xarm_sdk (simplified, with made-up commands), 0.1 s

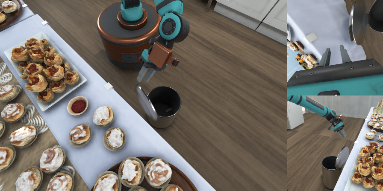R 717 -491 737, -8 -61 -79, 30 74 -60, 31. Camera 961 -703 1228, -34 29 -90, 70 72 -3
arm.set_servo_cartesian([716.6, -491.3, 736.9, -142.8, 6.9, 163.5])
arm.set_gripper_position(238)

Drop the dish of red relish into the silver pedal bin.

arm.set_servo_cartesian([700.8, -527.2, 790.1, -152.3, 10.5, 160.0])
arm.set_gripper_position(393)
